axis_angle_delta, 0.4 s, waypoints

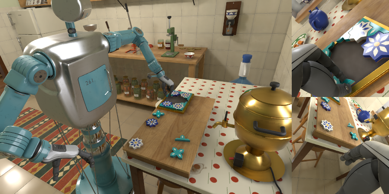R 307 -369 196, 0 0 -100, 57 82 0, 96, tips 15 -12 123, 21 106 124, 4 106 125. L 365 406 103, 0 -5 -100, -100 -1 0, 0, tips 15 -35 124, 16 -55 125, 7 -44 63. Base. Camera 750 -607 694, -42 77 -48, 89 45 -8

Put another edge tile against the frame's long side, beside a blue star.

right position: 0.0 0.0 0.0; thumb: 0.0 0.0 0.0; index: 0.0 0.0 0.0
left position: 0.0 0.2 -0.3; rotation: 0.88 -0.09 0.47 0.1; thumb: 0.1 -0.7 -0.3; index: 0.1 0.9 -0.3; middle: 0.0 0.0 0.0
base: 0.0 0.0 0.0
